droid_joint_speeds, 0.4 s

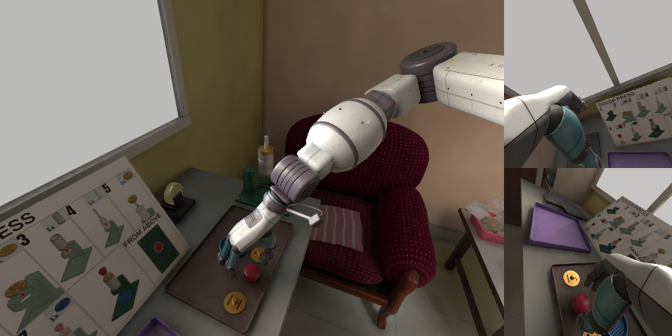R joints 113 87 -118 125 56 -32 26, 536 -371 60, 1 0 -100, 89 46 0, 58, tips 21 19 153, 34 97 154, 9 97 154. L joints 118 20 -65 95 59 -103 64, 761 -54 503, 0 0 -100, -100 0 0, 119, tips 22 14 152, 30 -130 154, 6 -130 154. Torso joints 476. Camera 473 1 584, 12 -84 -53, -99 -14 -1

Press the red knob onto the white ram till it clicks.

[-0.09, -0.04, -0.02, -0.04, -0.15, 0.08, 0.12, 0.51, 0.000, 0.000, 0.000, 0.000, 0.000, 0.000, 0.000, 0.000, 0.000, 0.00, 0.00, 0.00, 0.00, 0.00, 0.00, 0.00, 0.00, 0.000, 0.000, 0.000, 0.000, 0.000, 0.000, 0.000, 0.000, 0.000, 0.000]
